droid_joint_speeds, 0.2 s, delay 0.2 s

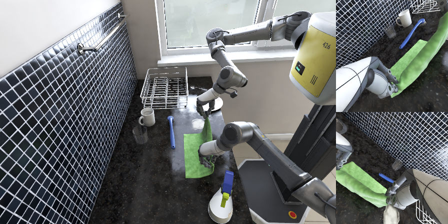R joints 72 37 -92 126 31 -85 106, 535 0 1023, -3 0 -100, 99 10 -3, 0, tips 17 41 135, 26 54 136, 6 54 137, -11 51 132. L joints 22 49 -46 124 27 -79 53, 536 224 942, -13 3 -99, -98 17 14, 0, tips 17 -39 135, 26 -54 136, 5 -54 136, -11 -52 131. Torso joints 861. Camera 650 690 1633, 9 -76 -64, -100 -5 -8

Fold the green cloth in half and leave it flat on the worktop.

[-0.14, -0.09, -0.10, -0.01, -0.15, -0.06, 0.09, 1.00, 0.000, 0.000, 0.000, 0.000, 0.000, 0.000, 0.000, 0.000, 0.000, 0.000, 0.000, 0.000, -0.13, 0.00, -0.05, 0.01, -0.08, 0.04, 0.02, 1.00, 0.005, 0.000, 0.000, 0.000, 0.000, 0.000, 0.000, 0.000, 0.000, 0.000, 0.000, 0.000, -0.002]
